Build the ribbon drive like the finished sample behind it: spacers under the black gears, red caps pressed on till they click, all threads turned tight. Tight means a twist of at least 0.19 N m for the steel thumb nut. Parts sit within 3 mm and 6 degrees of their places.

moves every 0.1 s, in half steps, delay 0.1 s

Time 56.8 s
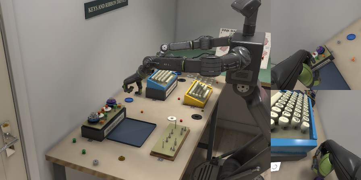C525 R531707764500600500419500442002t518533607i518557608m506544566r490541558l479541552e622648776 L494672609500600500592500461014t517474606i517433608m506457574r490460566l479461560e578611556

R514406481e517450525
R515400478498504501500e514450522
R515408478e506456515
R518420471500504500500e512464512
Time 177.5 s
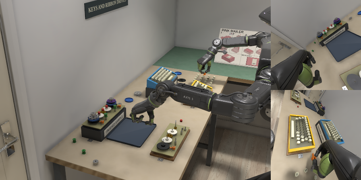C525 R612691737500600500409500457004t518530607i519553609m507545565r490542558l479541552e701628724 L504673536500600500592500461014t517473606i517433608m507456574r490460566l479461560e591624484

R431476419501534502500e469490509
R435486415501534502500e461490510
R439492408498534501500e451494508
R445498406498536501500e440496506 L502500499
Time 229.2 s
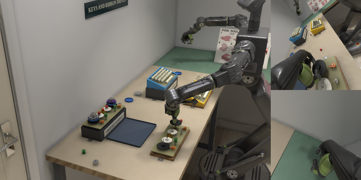C525 R601673854500600500427500568009t517530606i518565608m506543574r490540566l478539559e696621830 L548702591501600503484503401006t518468607i519440608m506455563r490458556l478458551e608629581

Lt499497498
hold
L504500498
hold
hold
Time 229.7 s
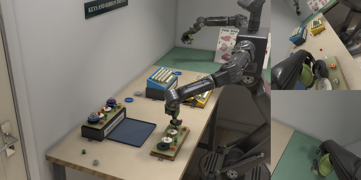C525 R601673854500600500427500568009t517530606i518565608m506543574r490540566l478539559e696621830 L548702591501600503484503401005t518468607i519440608m506455563r490458556l478458551e608629581

hold
L502510499
L502522499
L502526499
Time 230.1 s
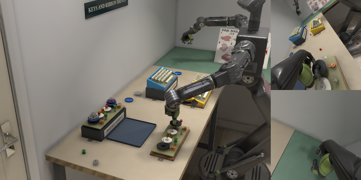C525 R601673854500600500427500568009t517530606i518565608m506543574r490540566l478539559e696621830 L548704591501600503484503401005t518468607i518440608m506455563r490458556l478458551e608629581

L504522498
L502516499
L502506499
hold
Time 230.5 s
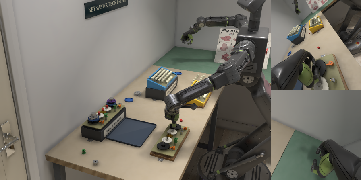C525 R601673854500600500427500568009t517530606i518565608m506543574r490540566l478539559e696621830 L548708591501600503484503401005t518468607i518440608m506455563r490458556l478458551e606631582

hold
Lt500499499i500503498
Lt501500500i500501500
Lt500502500i500498500
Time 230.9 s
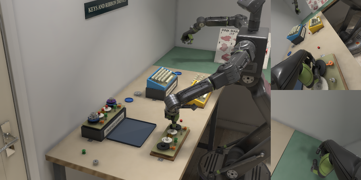C525 R601673854500600500427500568009t517530606i518565608m506543574r490540566l478539559e696621830 L548708591501600503484503401005t517468607i518440608m506455563r490458556l478458551e606631582

Lt500505501i500495500
L503500501t499505500i499492499m500501503r500501502l500501501
Li499495500m500501507r501503503l500502504
Lm500501508r500502506l500501503
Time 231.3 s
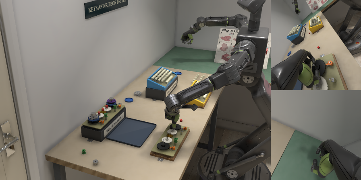C525 R601673853500600500427500568009t517530606i518565608m506543574r490540566l478539559e696621830 L549709591501600503484503401013t517473607i518434608m506456564r490458557l478459552e606631582

Lm500500506r500501504l501501505
L502488499m500500505r500500503l501501504
L502476499i500500499r500500502l501501504
L503458503r500500502l500500502
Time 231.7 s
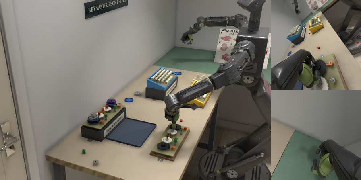C525 R601673854500600500427500568009t517530606i518565608m506543574r490540566l478539559e696621830 L548707591501600503484503401013t517473607i517433608m506457573r490460562l479461557e606631582

L505440507m500500501r500500502l500500502
L507440517500502500500r500500502
L510456535500504500500r500500502
L514474557500506500500
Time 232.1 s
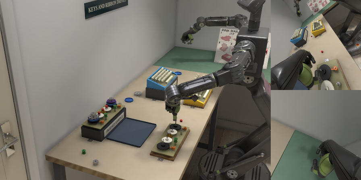C525 R601673854500600500427500568009t517530606i518565608m506543574r490540566l478539559e696621830 L549696594501600503483503402013t517473607i517433608m506457574r490460565l478461560e610628579

L517486580500510500500
L518492594500512500500
L519496601498512501500
L520500602500512500500
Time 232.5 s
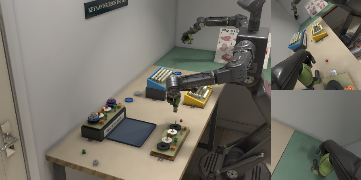C525 R601673854500600500427500568009t517530606i518565608m506543574r490540566l478539559e696621830 L552694612500600502475502403013t517473607i517433608m506457574r490460566l478461560e613627578

L522502602500514500500
L522504602500514500500
L522504602500512500500
L520506602500512500500
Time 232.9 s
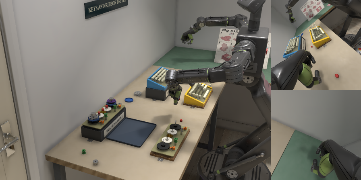C525 R601673854500600500427500568009t517530606i518565608m506543574r490540566l478539559e696621830 L556695634500600501466501406013t517473607i517433608m506457574r490460566l478461560e610628580

L519508601500512500500
L521508600500512500500e452510531
L521510600500512500500e448508537
L520514598498512501500
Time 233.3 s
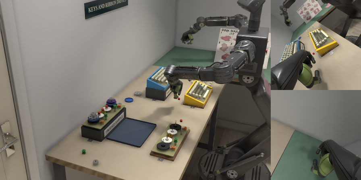C525 R601673854500600500427500568009t517530606i518565608m506543574r490540566l478539559e696621830 L560697657501600501457501410013t517473607i517433608m506457574r490460566l478461560e601631585

L519526596498512501500
L518534592501512502500
L517540586501510502500
L516540578500510500500
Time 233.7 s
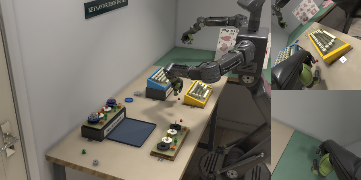C525 R601673854500600500427500568009t517530606i518565608m506543574r490540566l478539559e696621830 L563703678500600500449500414013t517473607i517433608m506457574r490460566l478461560e589635596

L513538566500508500500e461518556
L510532548501506502500
L505524528
L505518511
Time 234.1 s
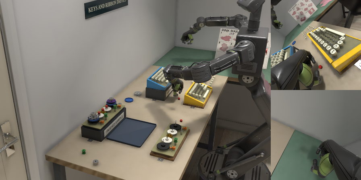C525 R601673854500600500427500568009t517530606i518565608m506543574r490540566l478539559e696621830 L566711691500600499444500417013t517473607i517433608m506457574r490460566l478461560e580639607

L503510501
L502506499
hold
hold
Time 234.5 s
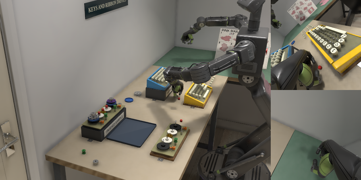C525 R601673854500600500427500568009t517530606i518565608m506543574r490540566l478539559e696621830 L566714692500600500444500417013t517473607i517433608m506457574r490460566l478461560e580641609

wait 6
L499498498
hold
L501498497
hold
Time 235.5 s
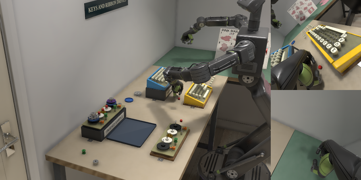C525 R601673854500600500427500568009t517530606i518565608m506543574r490540566l478539559e696621830 L566714692500600500445500417013t517473607i517433608m506457574r490460566l478461560e580641609

hold
L505504496500502500500
L508510494
L507514495
L503514497
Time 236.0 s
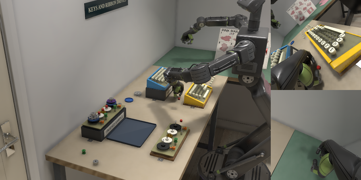C525 R601673854500600500427500568009t517530606i518565608m506543574r490540566l478539559e696621830 L567715691500600500444500417013t517473607i517433608m506457574r490460566l478461560e580642609

L501510497
L502504499
L502500499
hold
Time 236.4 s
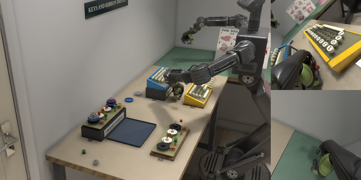C525 R601673854500600500427500568009t517530606i518565608m506543574r490540566l478539559e696621830 L567717691500600500444500417013t517473607i517433608m506457574r490460566l478461560e580643609

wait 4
Lt501495500i501505500
hold
Li500505500
Lt500498500i500505500
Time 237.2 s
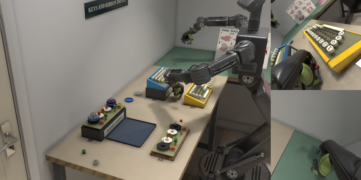C525 R601673854500600500427500568009t517530606i518565608m506543574r490540566l478539559e696621830 L567717691500600500444500417007t518469607i518437608m506457574r490460566l478461560e580643609

Li500505500
Lt500498500i501505500
Lt500497500i501505500
Lt500497500i501505500
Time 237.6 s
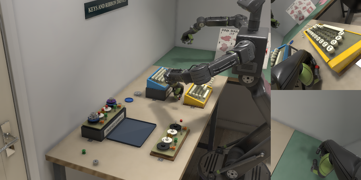C525 R601673854500600500427500568009t517530606i518565608m506543574r490540566l478539559e696621830 L567717691500600500444500417003t518467607i519442608m506457574r490460566l478461560e580643609

Lt500500499i500501499
Lt500498498i500503498m500500499r500499499l501500498
Lt500497497m500500497r500500497l501500497
Lt501495498i501504498
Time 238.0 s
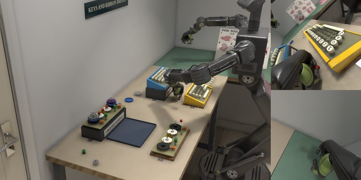C525 R601673854500600500427500568009t517530606i518565608m506543574r490540566l478539559e696621830 L567717691500600500444500417002t517467606i519443608m506457573r490460565l479461559e580643609

Lt501496498m500500497r500500497l501500497
L504500498t500498499i500503499m500500497r500500497
Lm500500497l500499498
Lr500499498
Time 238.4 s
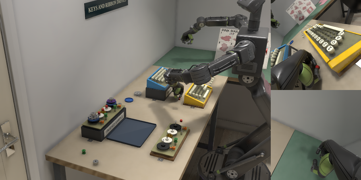C525 R601673854500600500427500568009t517530606i518565608m506543574r490540566l478539559e696621830 L567717691500600500444500417002t518467607i518443608m506457569r490460561l479461556e580643609

hold
L501494497t501497498m500499499
L501486497i501504498m500499498r500499499l500499499
L499476492502498499500
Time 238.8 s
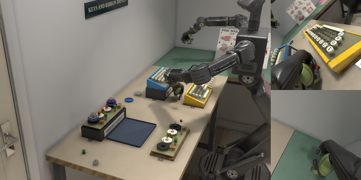C525 R601673854500600500427500568009t517530606i518565608m506543574r490540566l478539559e696621830 L567717691500600500444500417002t518466606i518443608m506456568r490459560l479460555e580642609

L497470477502496499500t500497499
L494464459500492500500t499498499i500504498
L490460446500490500500m500500501l500501500
L486456432500486500500r500500501l500501501
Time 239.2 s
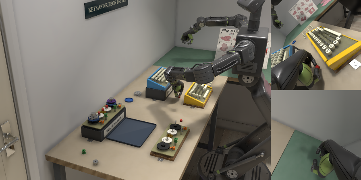C525 R601673854500600500427500568009t517530606i518565608m506543574r490540566l478539559e696621830 L566710685500600500447500415002t518466607i518443608m506456566r490458559l479459554e583640604

L483454420500484500500
L481456410500482500500
L481462404500482500500
L480470402500482500500
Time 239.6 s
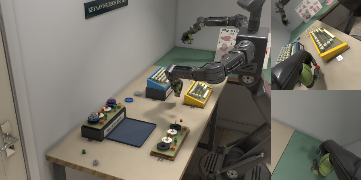C525 R601673854500600500427500568009t517530606i518565608m506543574r490540566l478539559e696621830 L562701667500600500459500409002t517466607i518443608m506456567r490458560l478460555e593634592

L479476400499480498500
L478480398502478499500
L478484398500480500500
L478484398500480500500
